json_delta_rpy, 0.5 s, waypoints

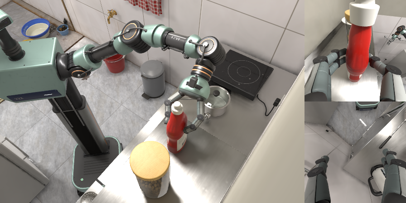R 657 -236 1213, 0 0 -100, 0 100 0, 126, tips 0 -75 146, 12 74 147, -12 74 147. L 521 603 1634, 72 -53 -44, -59 -81 0, 44, tips 0 34 145, 12 -26 146, -12 -27 147. Camera 874 531 2272, -57 1 -82, 11 99 -7

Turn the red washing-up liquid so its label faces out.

{"right": {"position": {"x": -0.8, "y": -0.5, "z": 0.3}, "rotation": {"roll": 0.1, "pitch": 0.0, "yaw": 0.0}}, "left": {"position": {"x": -0.2, "y": -0.5, "z": -6.3}, "rotation": {"roll": -0.2, "pitch": -0.2, "yaw": -3.7}, "grip": 0.23, "thumb": {"thumb_x": 0.0, "thumb_y": -20.5, "thumb_z": -4.7}, "index": {"index_x": 0.0, "index_y": 15.9, "index_z": -4.0}, "middle": {"middle_x": 0.0, "middle_y": 15.1, "middle_z": -4.9}}}
